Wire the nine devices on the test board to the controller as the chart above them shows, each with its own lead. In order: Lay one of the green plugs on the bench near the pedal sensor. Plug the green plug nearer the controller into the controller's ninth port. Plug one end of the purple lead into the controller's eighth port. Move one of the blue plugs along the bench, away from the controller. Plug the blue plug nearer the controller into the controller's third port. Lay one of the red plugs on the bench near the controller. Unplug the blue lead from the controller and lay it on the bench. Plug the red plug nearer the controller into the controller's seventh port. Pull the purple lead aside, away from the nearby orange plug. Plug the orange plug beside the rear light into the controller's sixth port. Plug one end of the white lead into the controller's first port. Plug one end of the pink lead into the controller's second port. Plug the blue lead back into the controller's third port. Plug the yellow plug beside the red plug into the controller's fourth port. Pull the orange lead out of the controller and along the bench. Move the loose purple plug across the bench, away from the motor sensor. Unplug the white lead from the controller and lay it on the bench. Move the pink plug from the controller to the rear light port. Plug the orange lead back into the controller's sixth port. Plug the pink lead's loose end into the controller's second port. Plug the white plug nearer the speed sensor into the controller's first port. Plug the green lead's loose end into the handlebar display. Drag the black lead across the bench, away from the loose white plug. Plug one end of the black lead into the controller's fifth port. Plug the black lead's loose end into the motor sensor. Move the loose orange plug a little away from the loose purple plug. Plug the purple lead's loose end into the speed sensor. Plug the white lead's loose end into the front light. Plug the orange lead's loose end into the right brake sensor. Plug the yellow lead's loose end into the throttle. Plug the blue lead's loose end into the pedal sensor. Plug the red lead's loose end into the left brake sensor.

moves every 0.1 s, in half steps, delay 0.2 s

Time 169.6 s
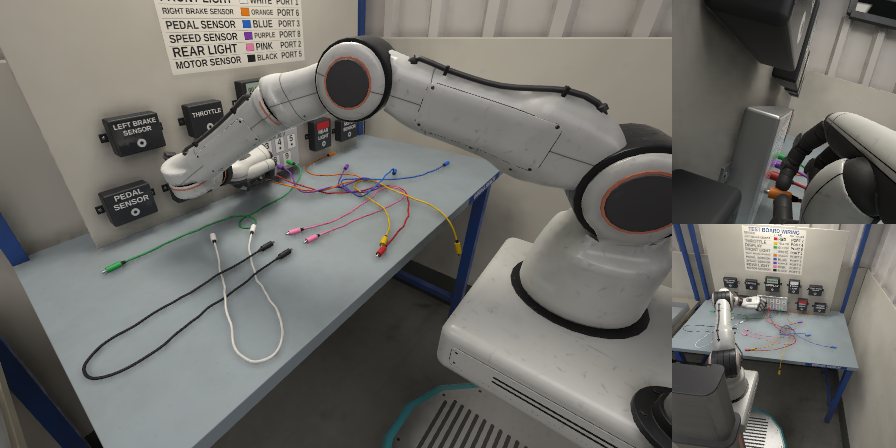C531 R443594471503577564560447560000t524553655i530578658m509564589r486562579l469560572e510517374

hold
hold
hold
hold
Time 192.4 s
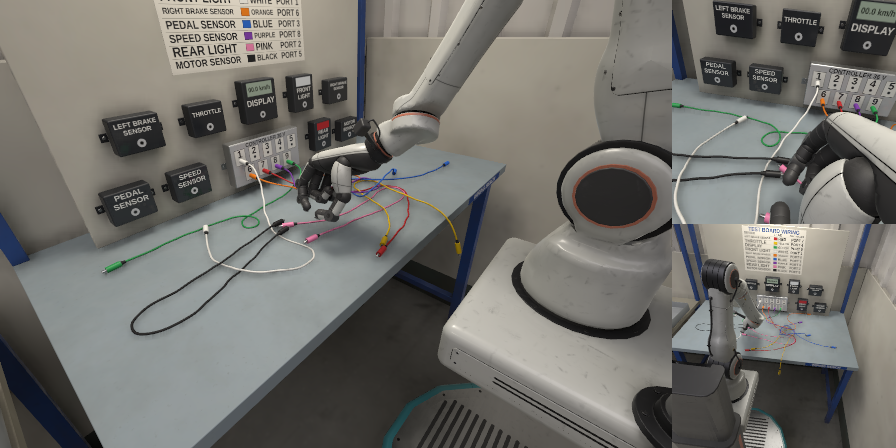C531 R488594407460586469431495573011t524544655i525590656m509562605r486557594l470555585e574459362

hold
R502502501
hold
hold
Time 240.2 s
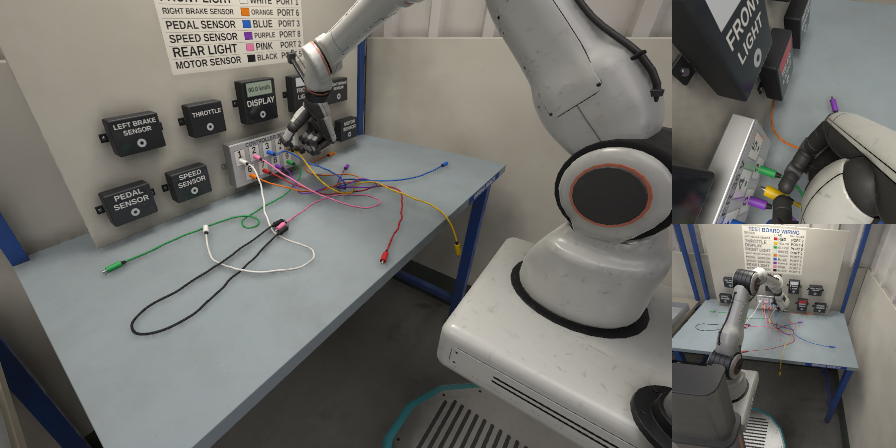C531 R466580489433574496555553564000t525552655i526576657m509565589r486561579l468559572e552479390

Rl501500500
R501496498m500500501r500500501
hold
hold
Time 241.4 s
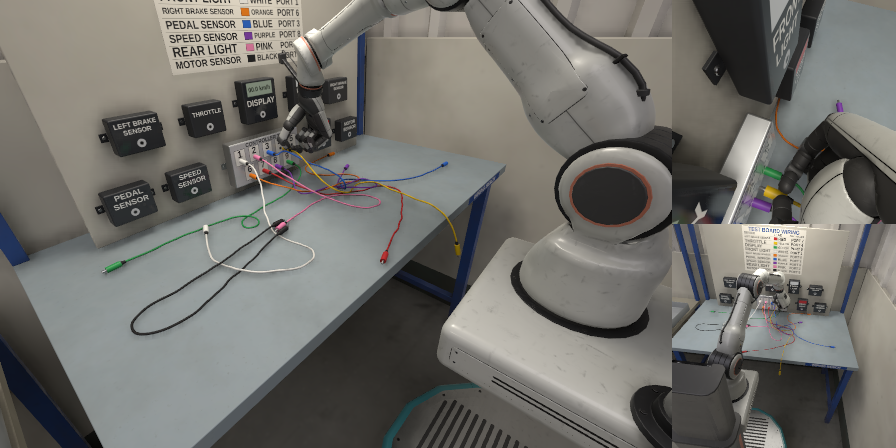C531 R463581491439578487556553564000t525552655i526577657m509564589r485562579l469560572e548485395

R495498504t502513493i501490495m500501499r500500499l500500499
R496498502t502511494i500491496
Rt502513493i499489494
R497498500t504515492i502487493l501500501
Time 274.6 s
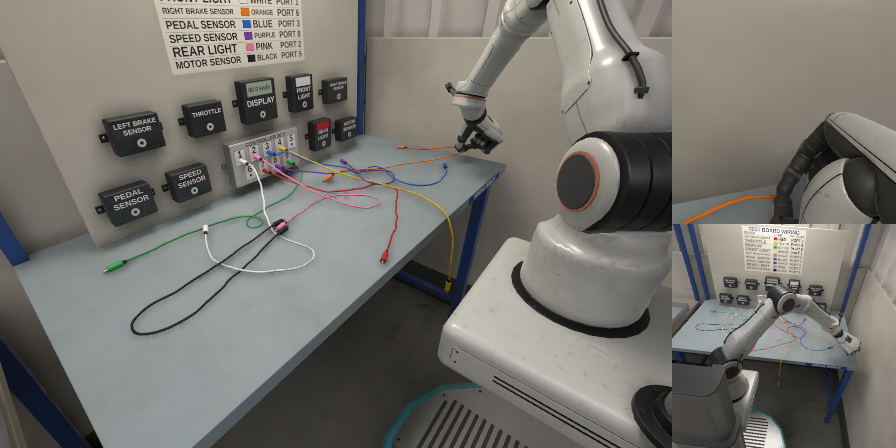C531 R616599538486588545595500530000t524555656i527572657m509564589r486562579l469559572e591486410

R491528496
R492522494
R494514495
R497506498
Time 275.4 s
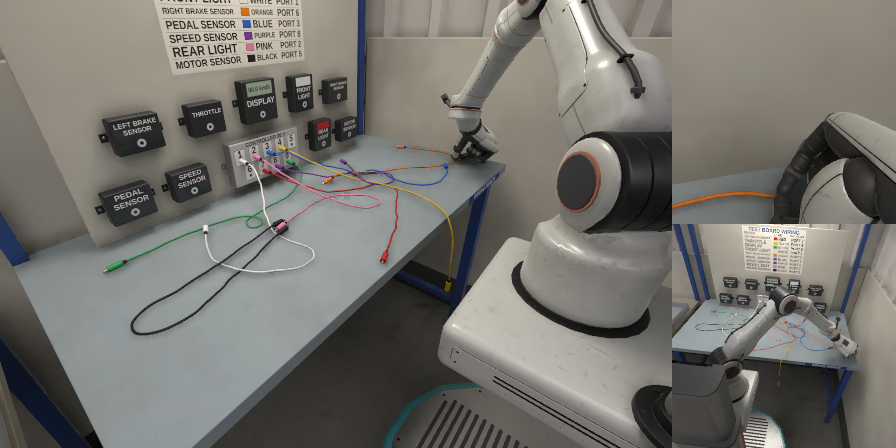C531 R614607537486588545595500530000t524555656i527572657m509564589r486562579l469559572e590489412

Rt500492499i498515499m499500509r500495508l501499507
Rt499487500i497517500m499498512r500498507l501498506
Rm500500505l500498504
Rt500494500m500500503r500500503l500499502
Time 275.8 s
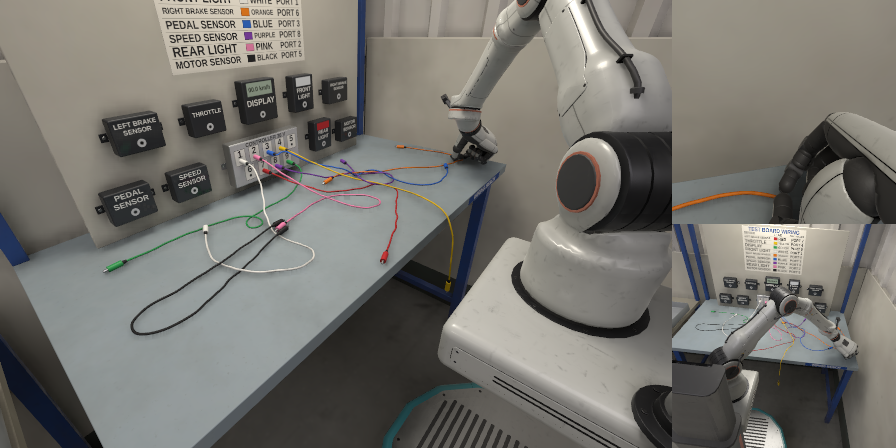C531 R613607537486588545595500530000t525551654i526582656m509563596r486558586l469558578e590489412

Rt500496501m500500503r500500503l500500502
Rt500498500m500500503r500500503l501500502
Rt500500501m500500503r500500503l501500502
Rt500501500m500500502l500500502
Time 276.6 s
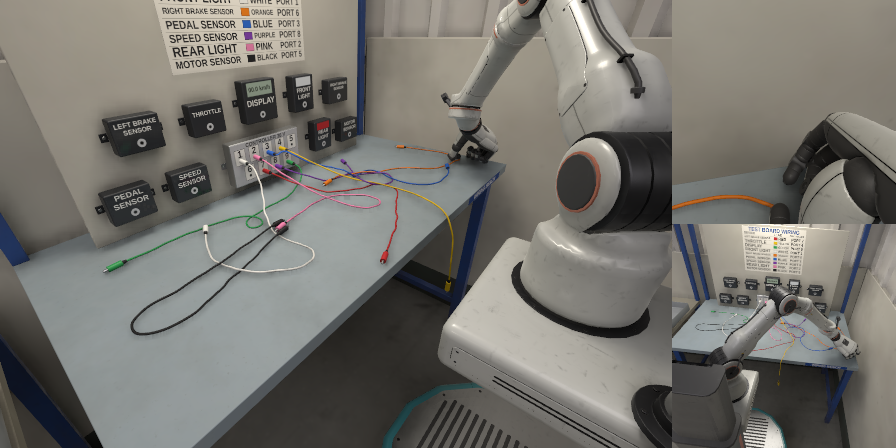C531 R613605537486588545595500530013t524542655i525591656m509561605r486557593l469556584e590488412

R430434473487466488500t500497500i500503500
R411454466485458486500
R399478462484456485500
R397488461485456486500
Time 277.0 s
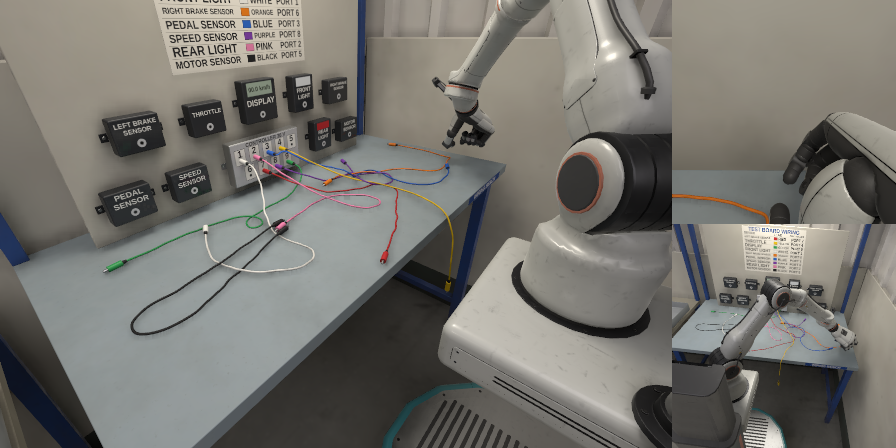C531 R602592532484592536588496548015t524541655i525592656m509562605r486557594l470555585e588480404

R394492461484456488500
R397496461484458488500
R394500461482456487500
R394508459482456487500
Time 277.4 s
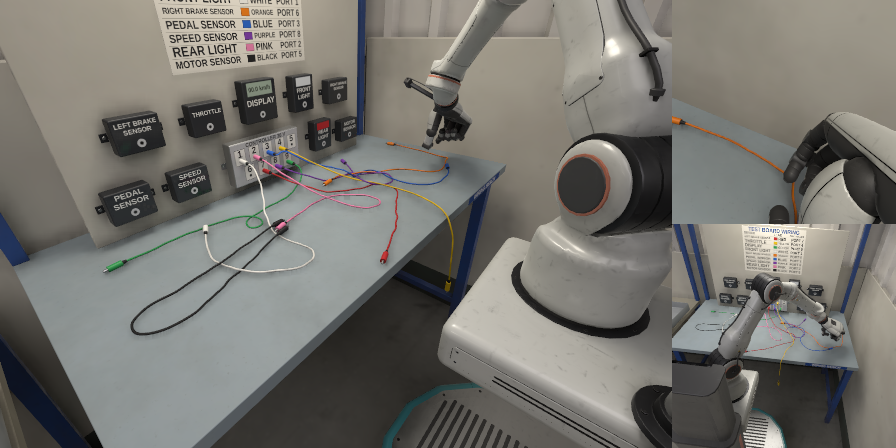C531 R579590524486597521568494573017t524539655i525594656m509562605r486557594l470555585e582475398

R405520464486460489500
R419536468486466492500
R448544479489476494500
R474544488
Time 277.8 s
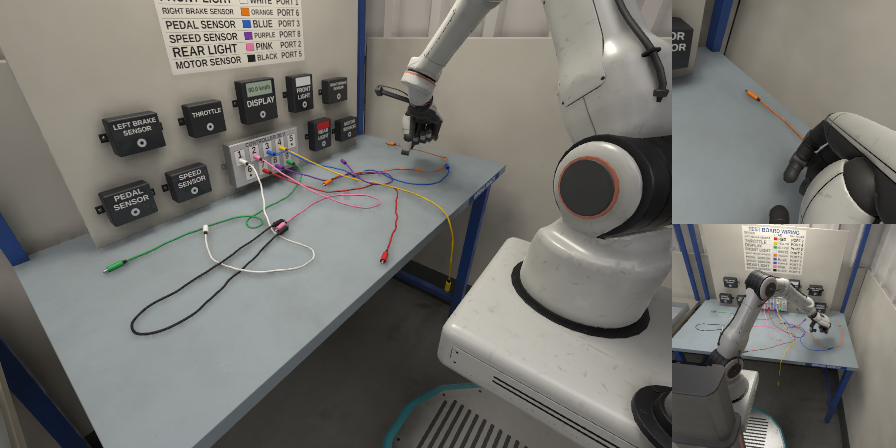C531 R556594515493600504539499592017t524539655i525594656m509562605r486557594l470555585e575474396

R494530495
R502512497
hold
hold
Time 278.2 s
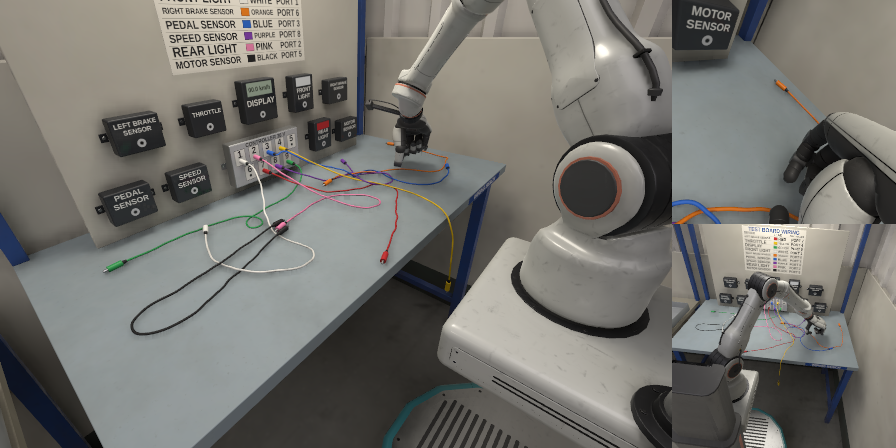C531 R553601513494600502535500594017t524539655i525594656m509562605r486557594l470555585e573477398

hold
R495506494500490500500t500503500i500499500
R488510489500482500500t500506499i500497499m500500498r500500499l500500499
R488512486501480498500t500502500i500499500m499500500r499500500l501500500
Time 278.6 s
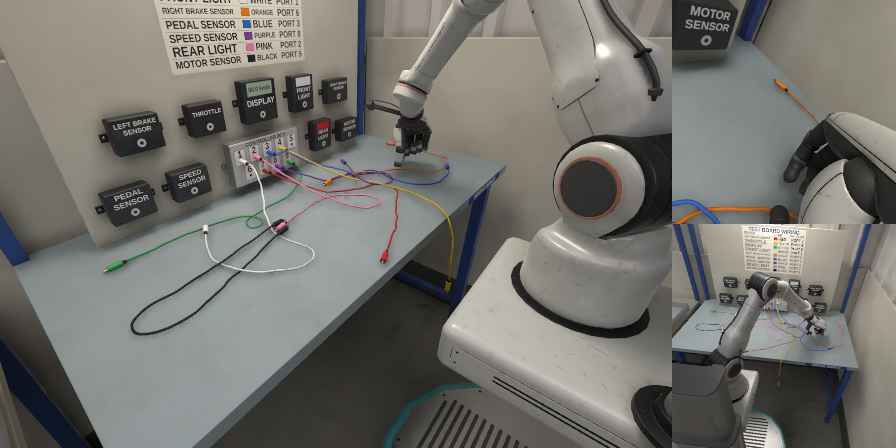C531 R552602513494600502532501595016t524540655i525594656m509562605r486557594l470555585e573477398

R488512489501480498500t500503499i500497499m500500499r500500499l500500499
R495514494t501505498i501495498m500500496r500500496l501500496
R500514497t501507497i501493497
R500512500t500496501i500501501m500500503r500500502l500500502
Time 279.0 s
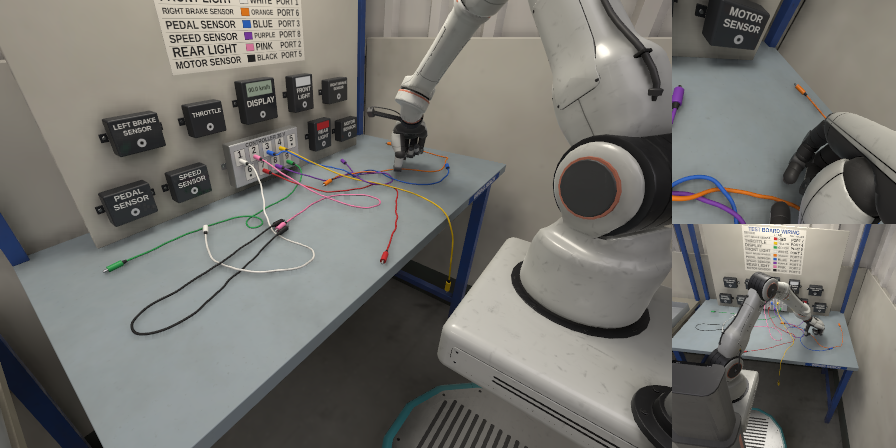C531 R550605511495600501520500598010t524544654i525591656m509561604r486557593l470555584e574477398

R500508500m500500503r500500503l500500503
R503506500i499504502m500500503r500500503
Rm500501501l500500501
hold
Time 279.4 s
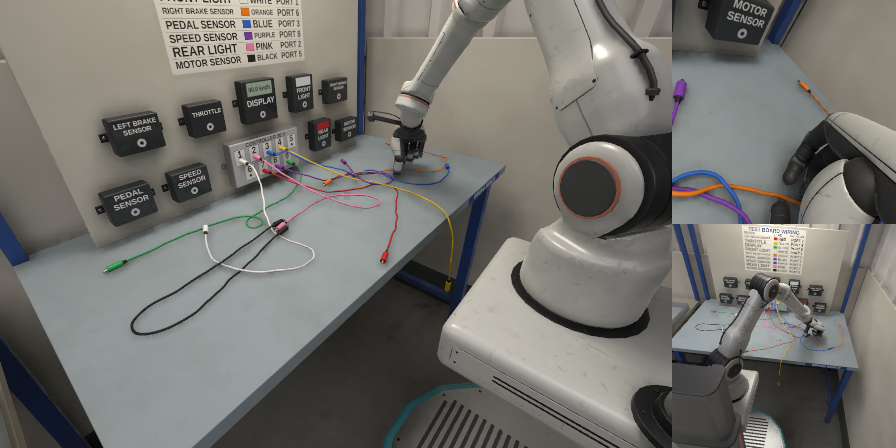C531 R550607511495600501520500598012t525543654i525590656m509561604r486557593l470555584e573478400

Rt500505500i500499501
Rt500506500i500496501
R500502497
Ri500496500
Rt500501500i501496500
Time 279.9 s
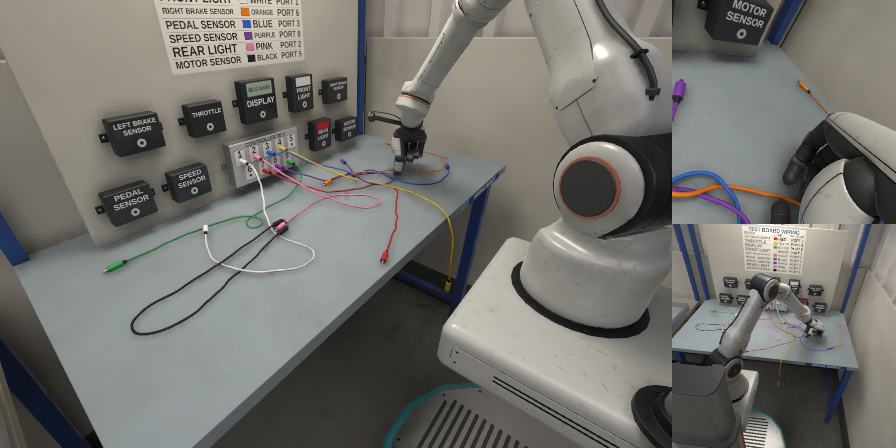C531 R550607512495600501520500598008t525546654i525589656m509562605r486557594l469555584e573478400

Rt500502500i501496501
Rt499503500i500496501
Rt500503500i500496501
Rt500503500i500496501
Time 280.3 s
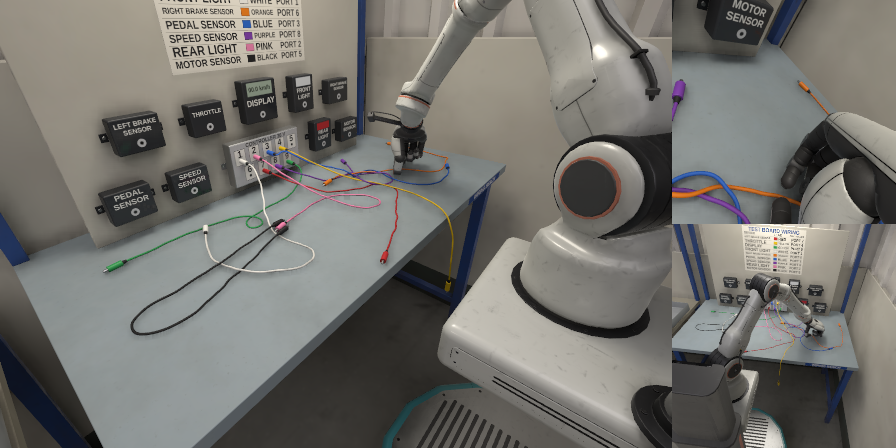C531 R550608512495600501520500598003t525549654i526584656m509562605r486557594l469555584e573478400

Rt500503500i500496501
Rt500504500i500496500
Rt500504500i500496500
Rt500504500i501496500
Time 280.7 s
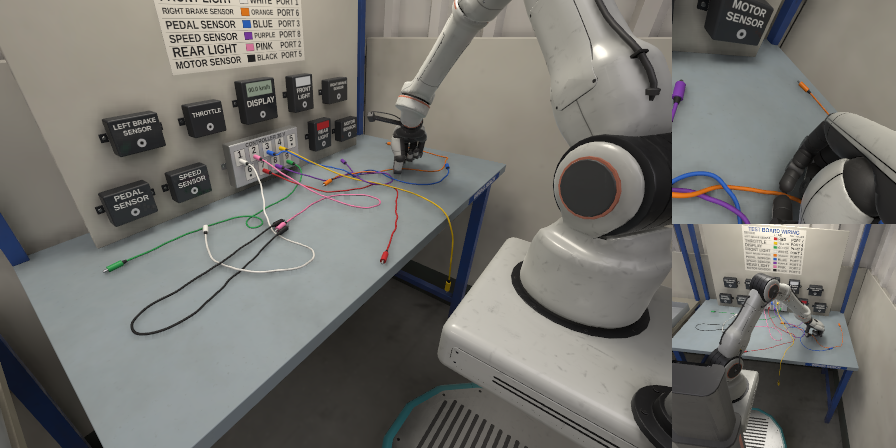C531 R550607512495600501520500598000t524552654i526579656m509562605r486557594l469555584e573478400

Rt500504500
Rt500505500i501495500
Rt500504498i500496498
Rt501512494i502489494m500500496r500501497l501501497
Rt502519489i503482489r500500496l501501496
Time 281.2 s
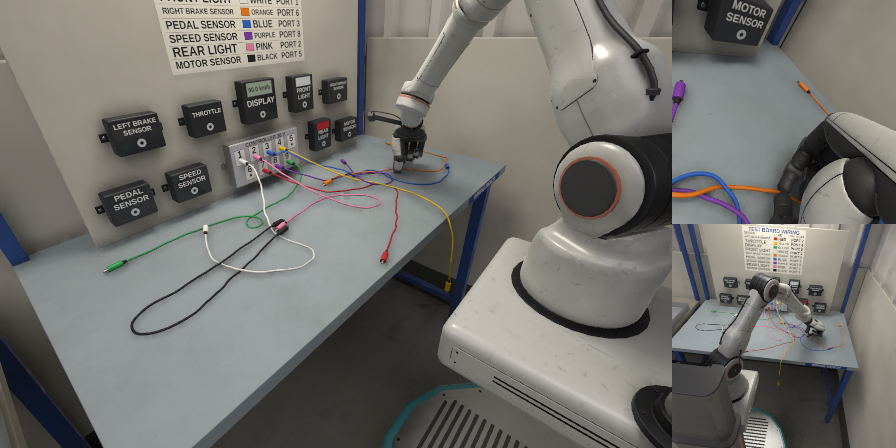C531 R550607512495600501520500598000t525555656i527576657m509562605r486557594l469555584e573478400

Rt503520489i504481489m500500495r500500496
Rm500500495r500500496l501501496
Ri503484490r500500496
Rm500500496r500501496l501501497
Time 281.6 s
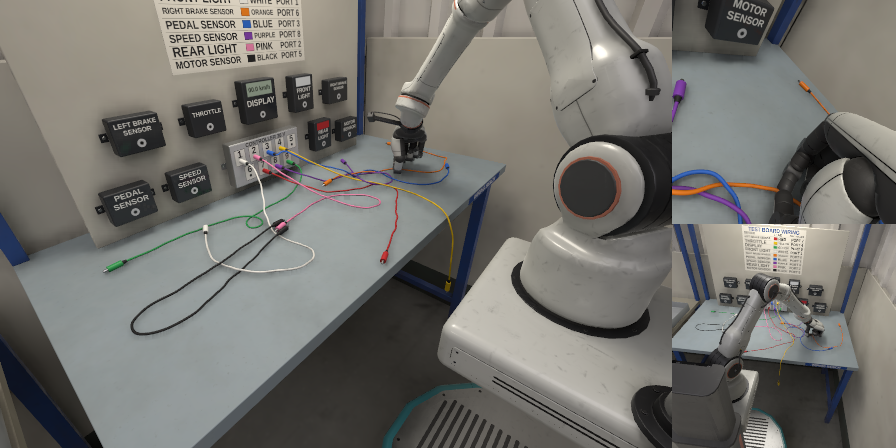C531 R550608512495600501520500598000t525558654i527573655m509562600r486557589l470556580e573478400

Rm500500496r500501496l500501497
R502500497m500500496r500501496l500501497
R504498501500502503500m500500496r499501496l500501497
R508494503500506503500m500501496l500501497
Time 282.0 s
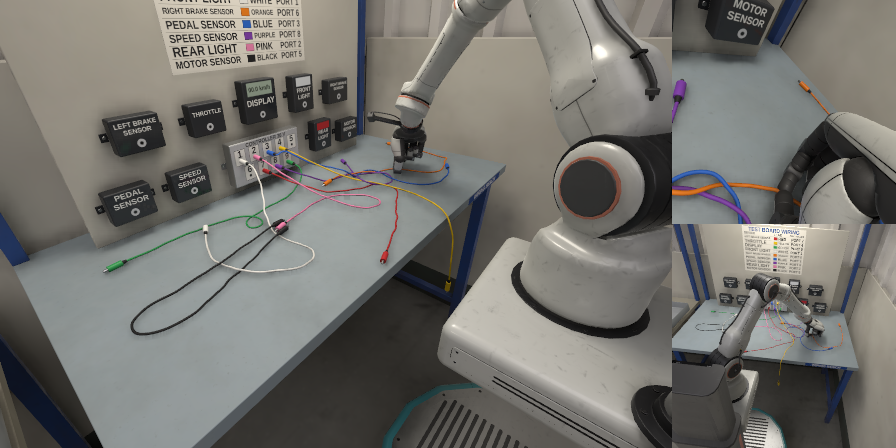C531 R550608512495600501520500598000t525558654i527573655m509562594r486558584l470558576e573478400

R509492504502510504500r499502498
R509492504503510502500m500501498
R509494504503508502500r500502499
R508492506502508504500r500502499
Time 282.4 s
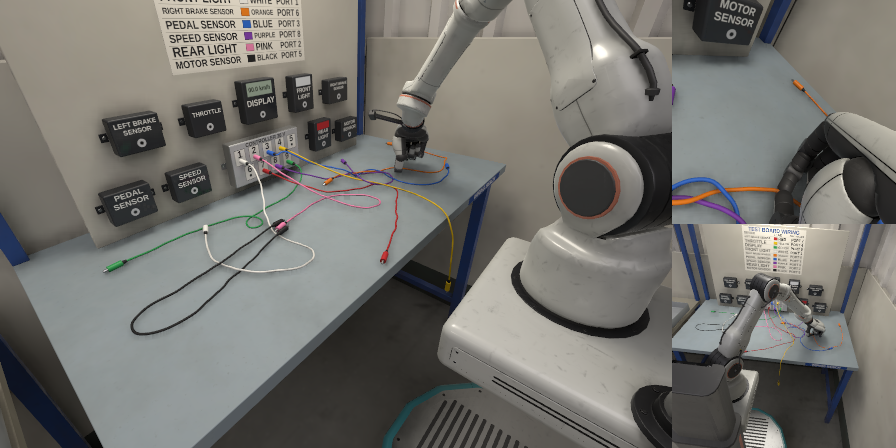C531 R551607513492600502525500597000t525558654i527573656m509563590r486559580l469559573e574478400

R508492506502510504500
R509494504503510502500
R509496504503508502500
R509494504502508501500
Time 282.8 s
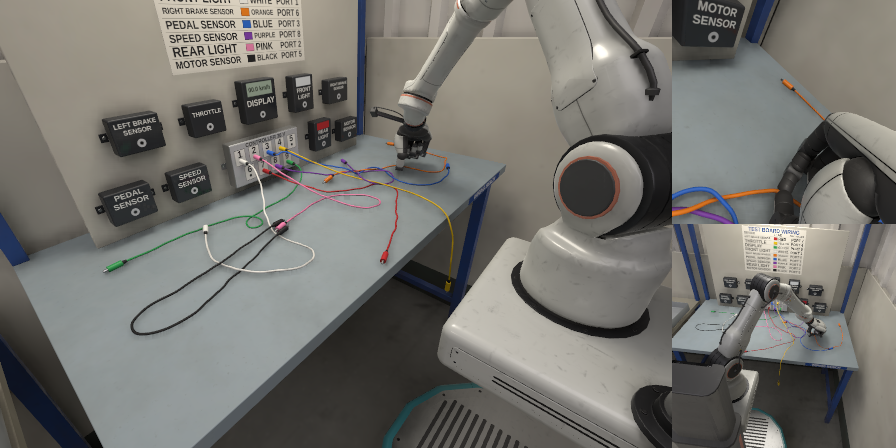C531 R553606514490599505531499595000t525558654i527573656m509564589r486561580l469559572e574478400

R511494506502508501500
R511496506502510504500
R511496506502510504500
R508494506503508502500
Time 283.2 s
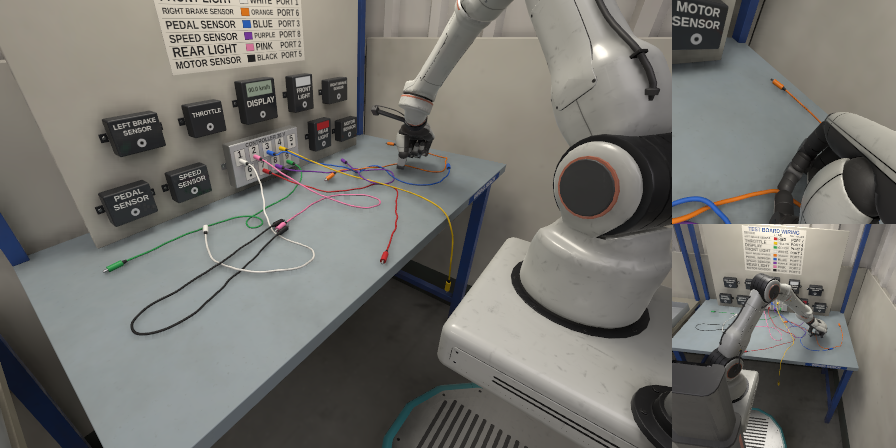C531 R555605516489599507537498593000t525558654i527573656m509564589r486561580l469559572e574478400

R508494506503508502500
R509496504502508504500
R511496506502508504500
R511496506503510502500
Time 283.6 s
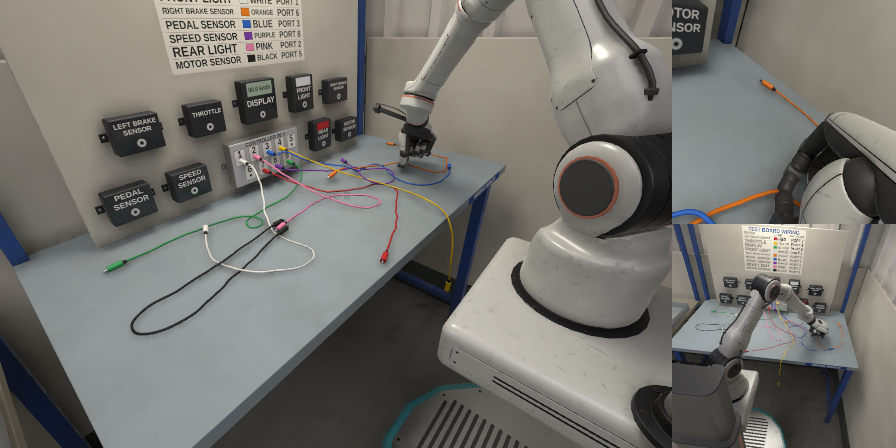C531 R556605518487599509543497590000t525558654i527573656m509564589r486561580l469559572e575479401

R509496504503510502500
R509496504500508503500
R511496506500508503500
R509498504502508504500
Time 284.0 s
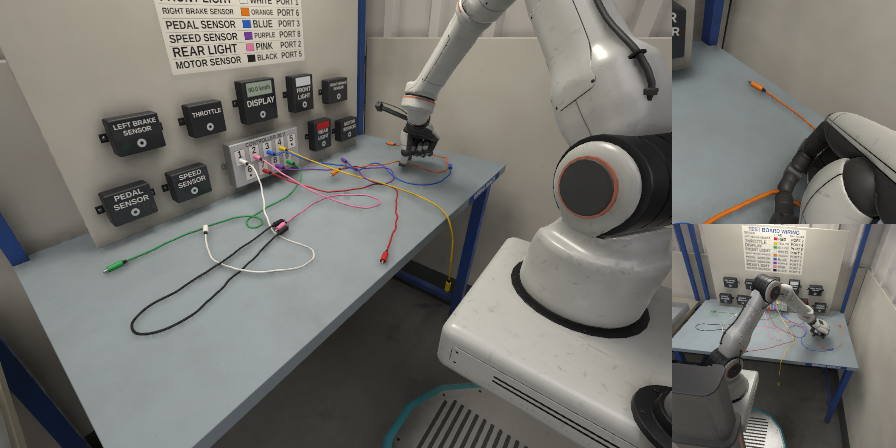C531 R559604519485598512550497587000t525558654i527573656m509564589r486561580l469559572e575479402

R509498504503510502500
R509496504503510502500
R508496506502508504500
R510496507502508504500
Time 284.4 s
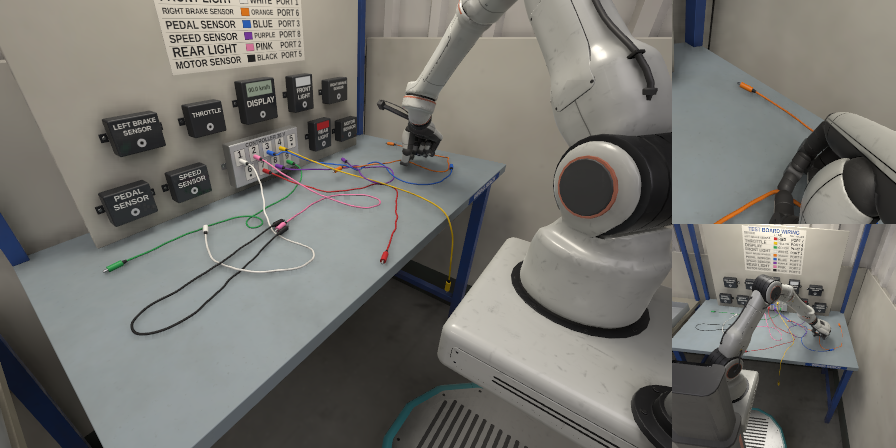C531 R560604521484598514555497583000t525558654i527573656m509564589r486561580l469559572e575479402

R511496506503508502500
R509496504503508502500
R509496504502510504500
R511496506502510504500
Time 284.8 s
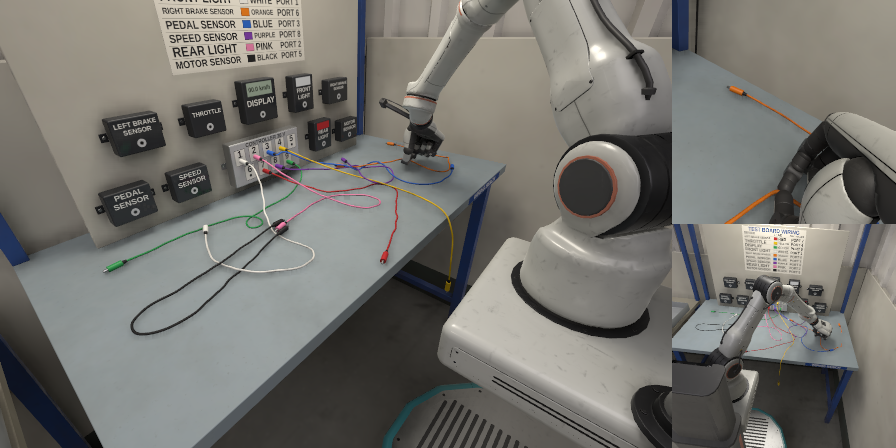C531 R562604523482597517560497580000t525558654i527573656m509564589r486561580l469559572e575480403

R509496504500508503500
R509498504502508501500
R508498506503508502500
R509498504503508502500
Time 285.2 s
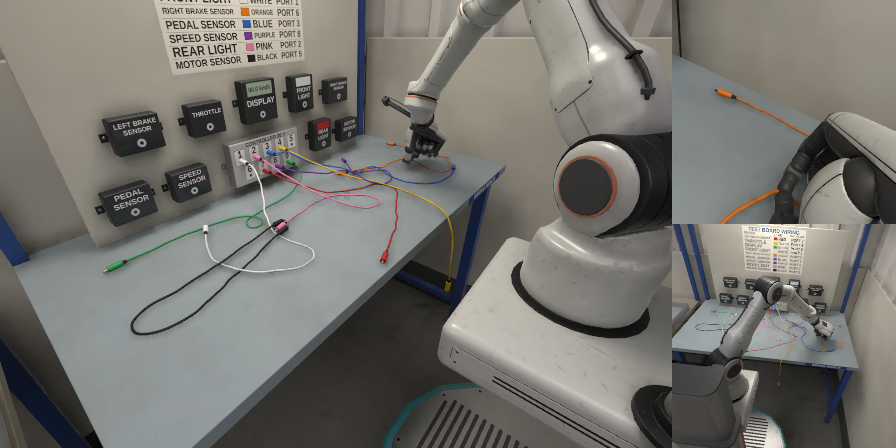C531 R564603524481596519566498576000t525558654i527573656m509564589r486561580l469559572e576481403

R509496504503508502500
R509496504502510504500
R508496506502510504500
R508496506502508504500
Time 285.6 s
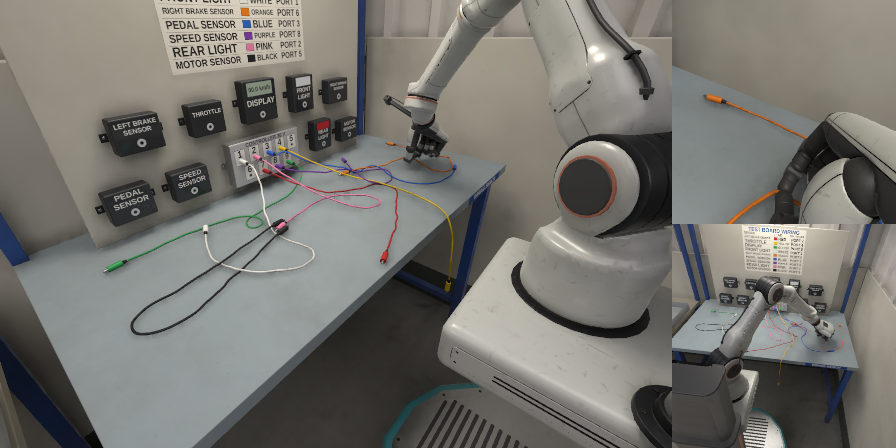C531 R566603526480595522571499570000t525558654i527573656m509564589r486561580l469559572e576482404

R509498504502508501500
R509498504502508501500
R506496505503508502500
R509496504502508504500
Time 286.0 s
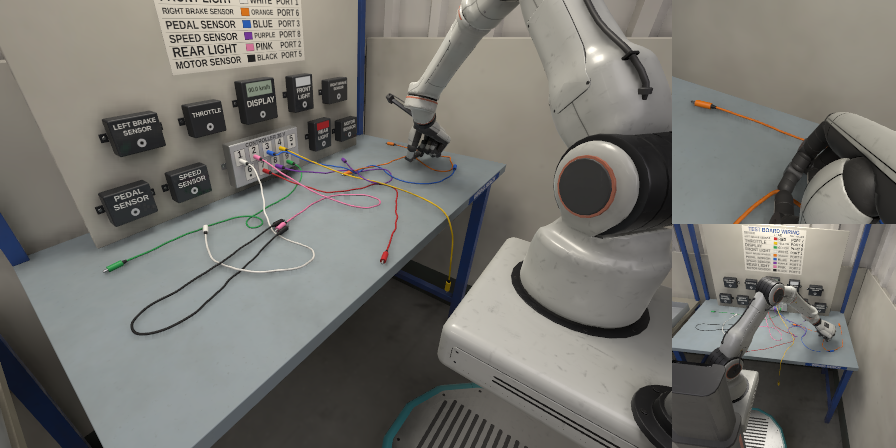C531 R568603528480595524575499566000t525558654i527573656m509564589r486561580l469559572e576482405

R508496503502508504500
R504498501
R501498498
hold
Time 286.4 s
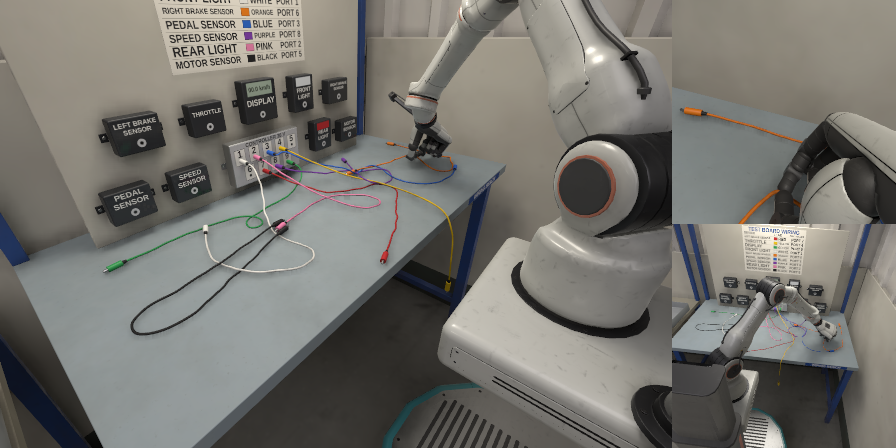C531 R569603529478594527579500562000t525558654i527573656m509564589r486561580l469559572e576483406

hold
R501498498
R504498501
R506498505
R508498506502502501500
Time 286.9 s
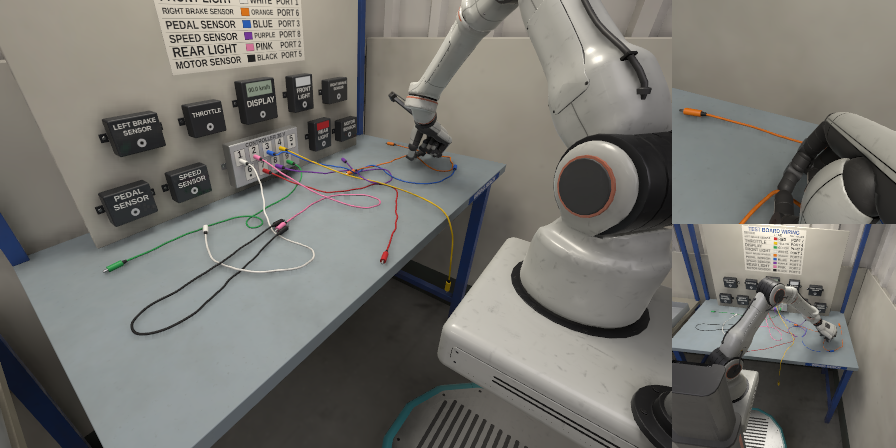C531 R569603529479594527579500562000t525558654i527573656m509564589r486561580l469559572e576483406

R510498507
R508498509
R507498508
R508498506
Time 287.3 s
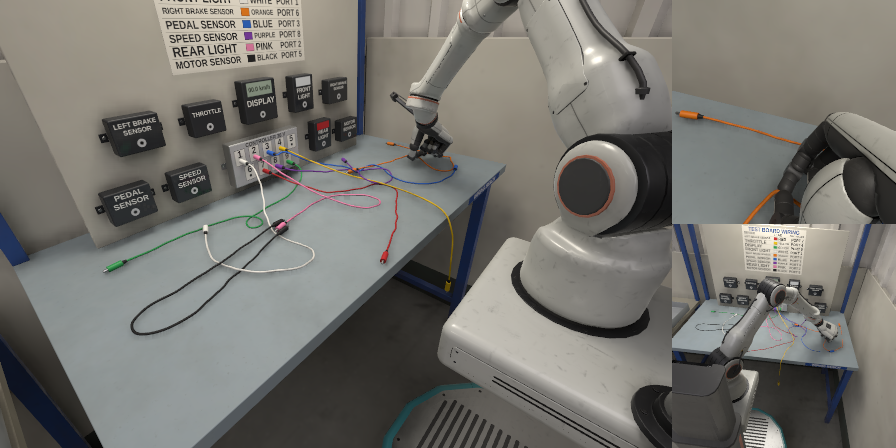C531 R571603531478594528579500561000t525558654i527573656m509564589r486561580l469559572e577484407

R508498506
R508498506502500501500
R508498506
R508498506503502500500
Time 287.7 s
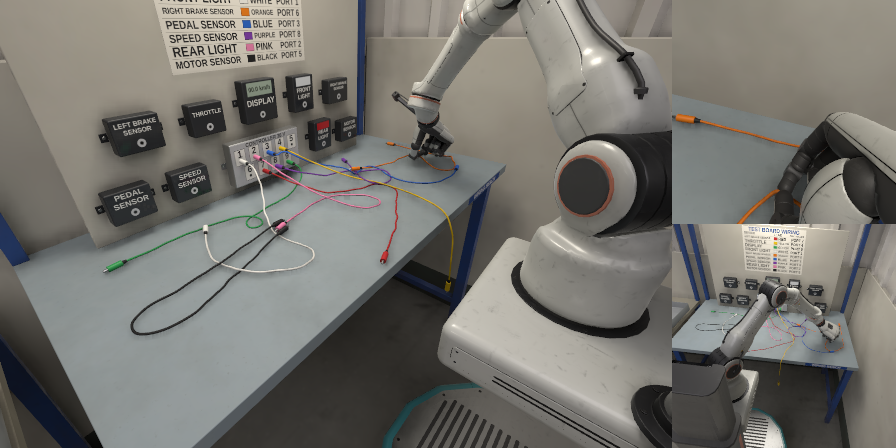C531 R572603533478594528579500561000t525558654i527573656m509564589r486561580l469559572e577485408

R506498505
R505500506
R507498508
R508498506502500501500
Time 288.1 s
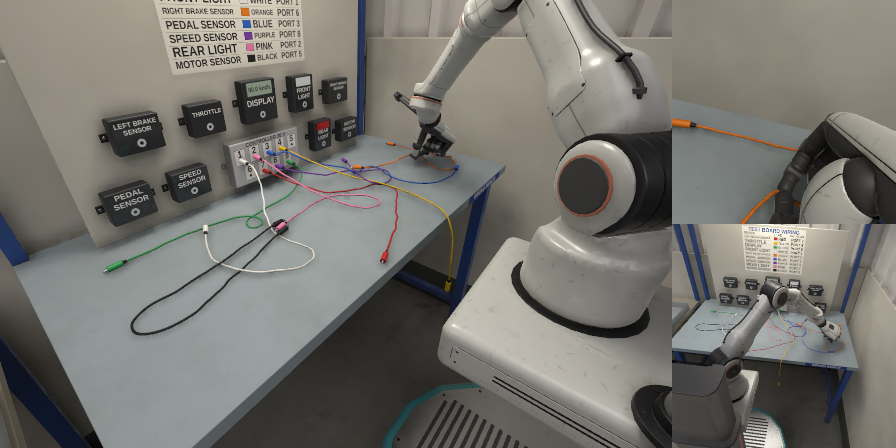C531 R574604535478593529580500561000t525558654i527573656m509564589r486561580l469559572e578486409

R508496506
R510498507
R508498506
R508500506502502501500
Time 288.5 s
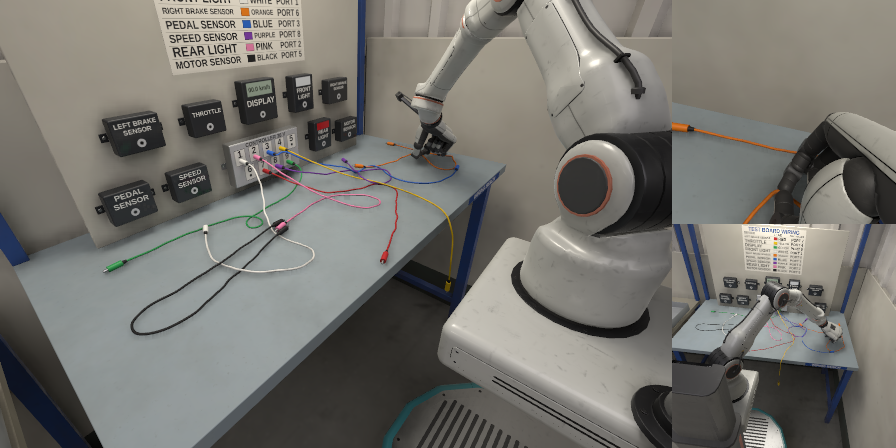C531 R575604537478593529579500561000t525558654i527573656m509564589r486561580l469559572e579487410

R508498506
R508498506
R507496508
R508498506
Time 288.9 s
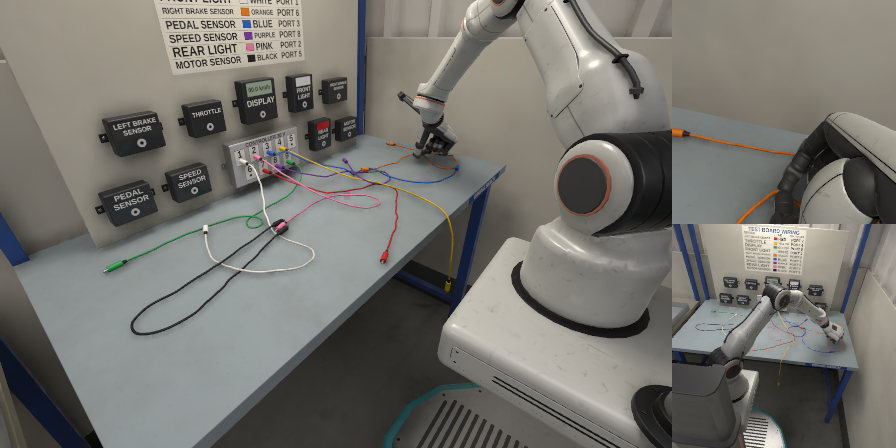C531 R577604539478593530580500560000t525558654i527573656m509564589r486561580l469559572e579488411

R508498506
R508498506502500501500
R508498506
R508498506502502501500
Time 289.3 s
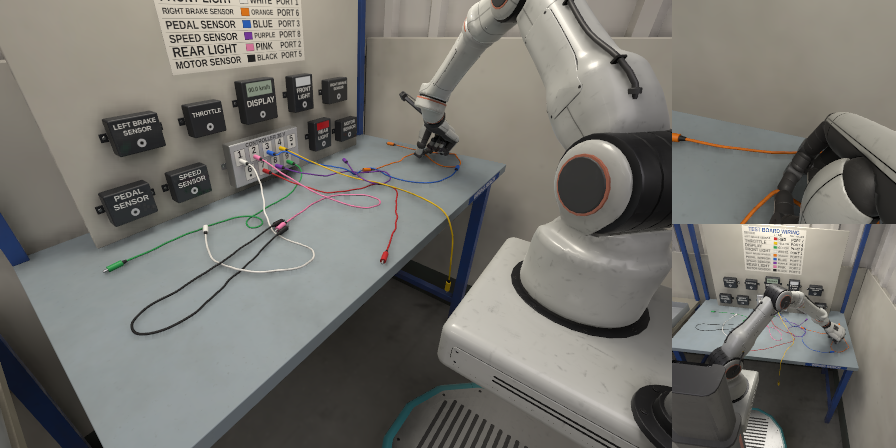C531 R579604541478593530580500560000t525558654i527573656m509564589r486561580l469559572e580490412

R508498506
R508498506
R507496508
R505496506
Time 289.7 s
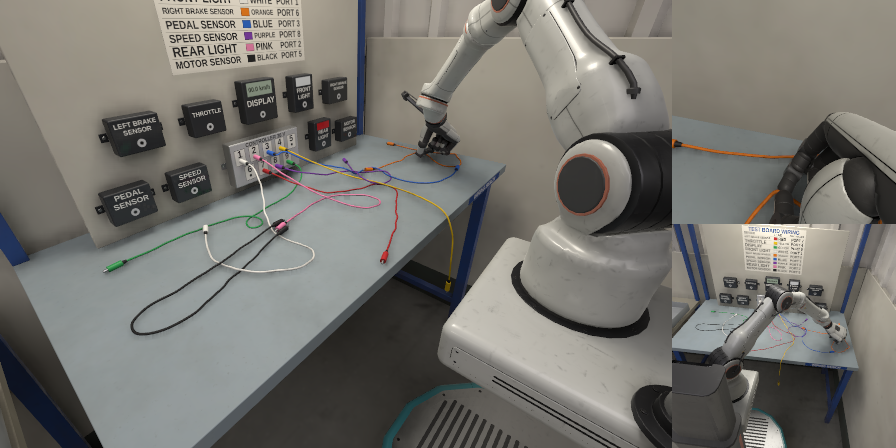C531 R580605543477592531580500559000t525558654i527573656m509564589r486561580l469559572e581491413

R506498505503500500500
R508498506
R508498506
R508498506502502501500
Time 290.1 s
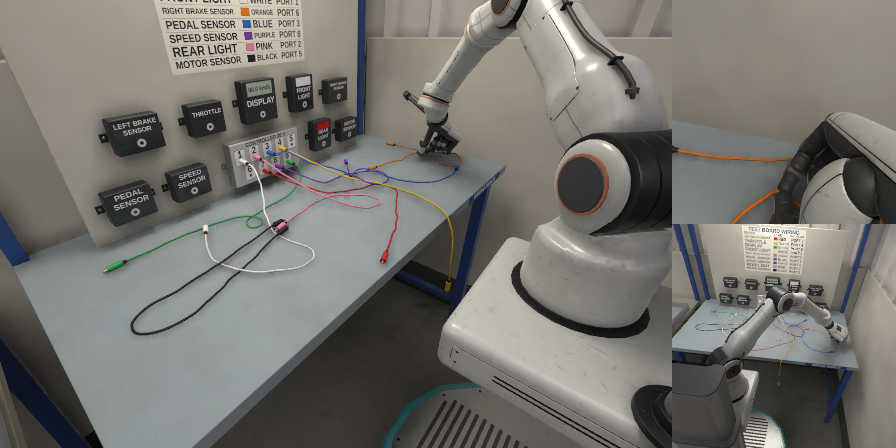C531 R582605545477592531580500559000t525558654i527573656m509564589r486561580l469559572e582492414

R508498506
R508498506
R506498505
R508496506
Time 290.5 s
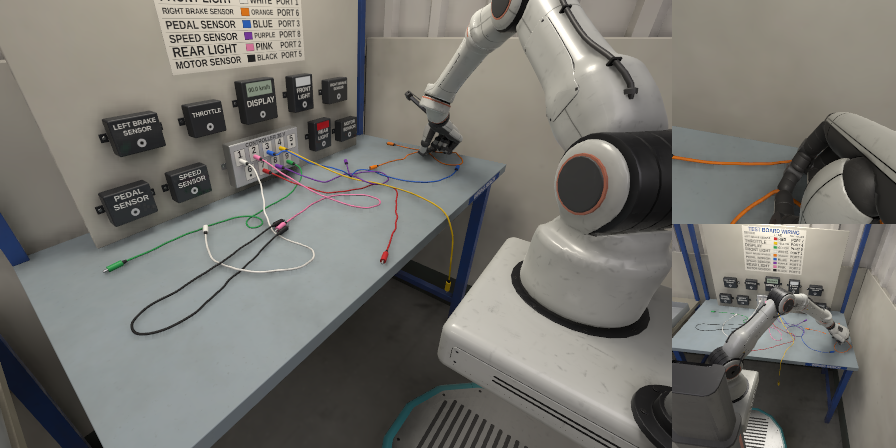C531 R583605547477592532581500559000t525558654i527573656m509564589r486561580l469559572e582493415

R508496506
R508498506502500501500
R506498505
R507496508
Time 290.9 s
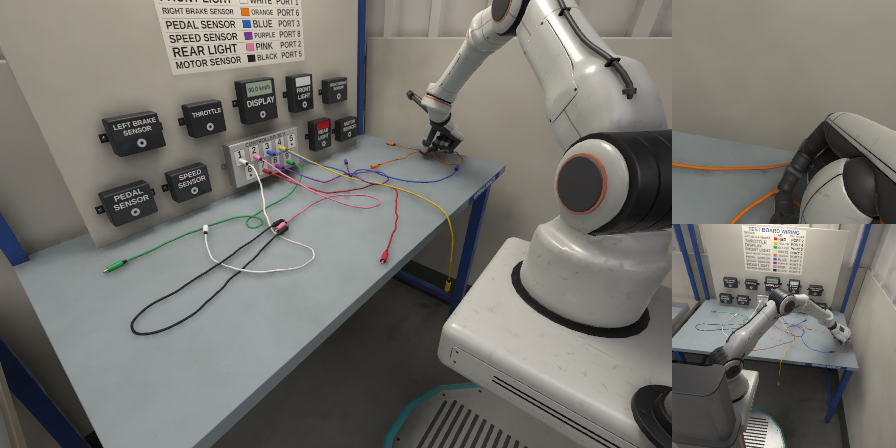C531 R585605548477592532581500559000t525558654i527573656m509564589r486561580l469559572e583494416

R505496506502502501500
R503498502
hold
hold
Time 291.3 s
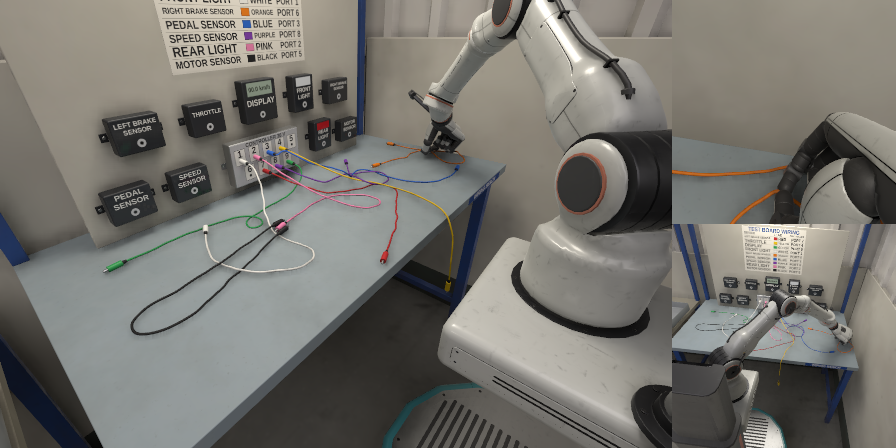C531 R586605550476591533581500558000t525558654i527573656m509564589r486561580l469559572e584496417

hold
R495502494
R490506490
R490506490
R493504492
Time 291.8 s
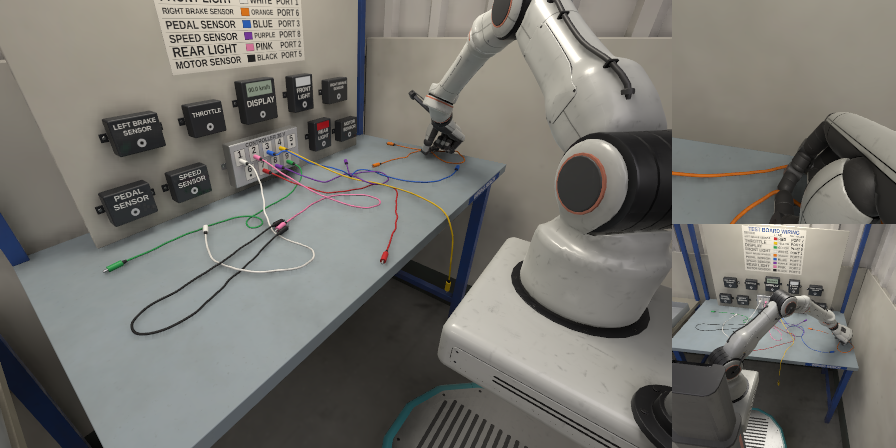C531 R586606550476591533581500558000t525558654i527573656m509564589r486561580l469559572e584496417

R496500495
hold
hold
hold
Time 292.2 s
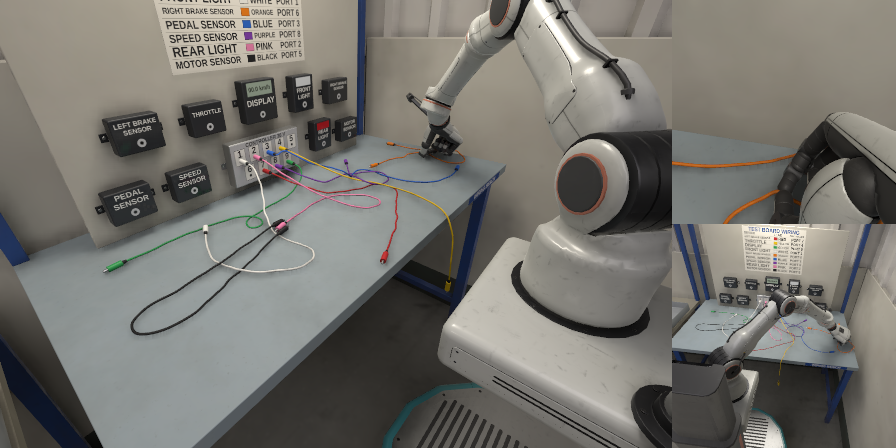C531 R584607549476591533581500558000t525558654i527573656m509564589r486561580l469559572e583496417

Rt502516491i503486491m500500501r500500501l500500501
Rt501504496i501498496m500501505r500498506l502497503
Rt500490502i498512500m499499512r500496511l501498506
Rt500485501i498517501m499498513r500498507l501498507
Rt500484502i498516502l500499505
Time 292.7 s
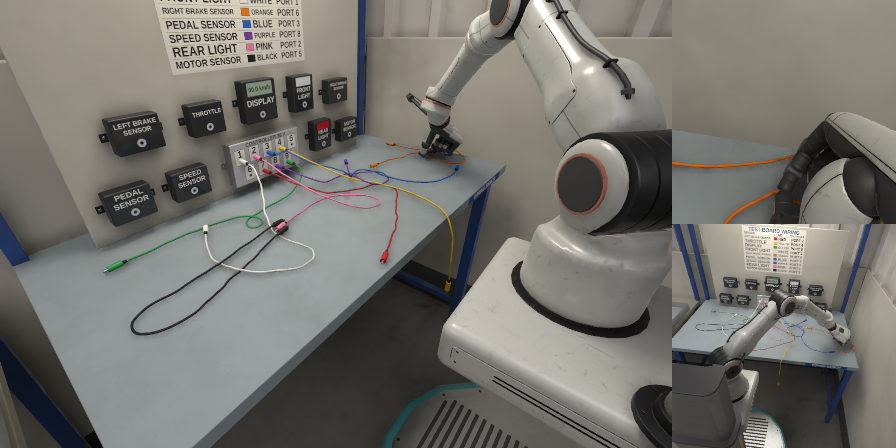C531 R585607549476591533581500558000t525558654i527574655m509564591r486560582l469558574e583496417

Ri499508501m500499505r500500503
Rt499495500i499501500l500500503
Rr500500503
R500486497r500500502l500500503
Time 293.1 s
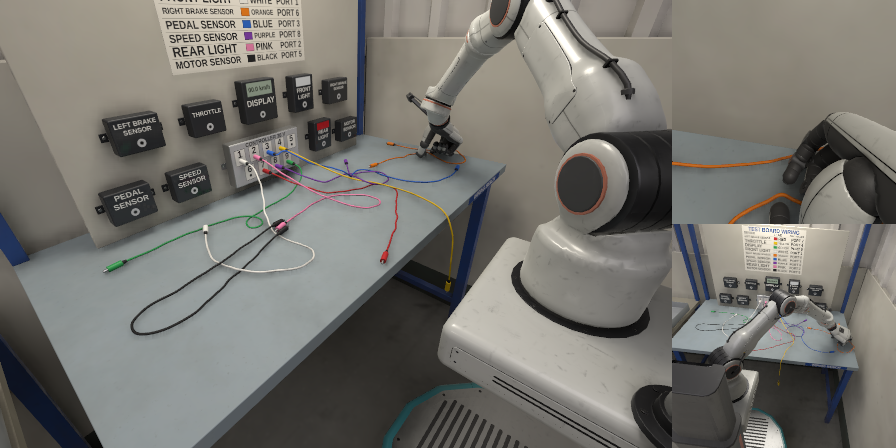C531 R585607549476591533581500558014t525542655i525592657m509562604r486558590l470556581e583496417

R498464496t500501500i500499500m500501500
R482440491t500502500
R455426479502502501500t500503500l501500500
R427430468503504502500t500501500i500501500
